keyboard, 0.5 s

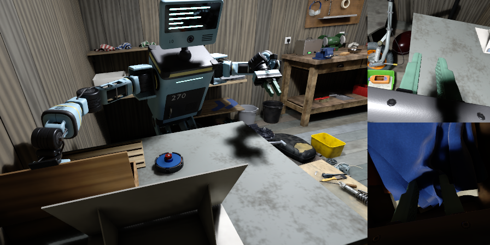R -488 512 582, -13 98 -16, -94 -18 -31, 31. L 364 294 881, 10 47 -87, -99 -1 -12, 22. Base. Camera 558, -3 42 91, 100 7 0

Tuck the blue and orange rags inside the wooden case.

R> a1 f3 s1
